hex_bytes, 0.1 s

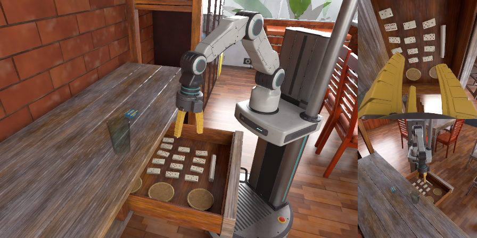R 29 467 696, -7 100 -6, 99 7 -10, 75. Camera 646, 1 51 86, 100 -1 0

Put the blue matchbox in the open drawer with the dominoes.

87071E7EC82C7E38E320F
